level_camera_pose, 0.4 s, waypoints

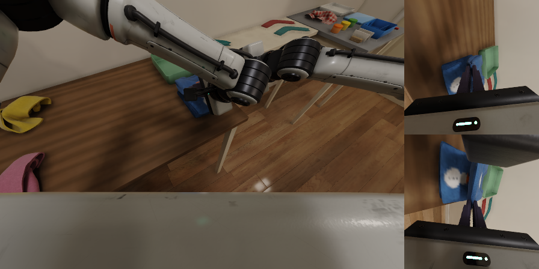R 85 312 439, -40 62 67, -32 -78 53, 7. L -27 312 370, -41 62 67, -32 -78 53, 7. Base. Head 0 58. Camera 422, 0 85 53, 100 0 0
R521578360460562567468422553007 L493578343459562567468422553007 B500500500 E500500

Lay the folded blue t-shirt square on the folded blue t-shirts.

R523583357458559569470419550006 L495583340458558570470418550005
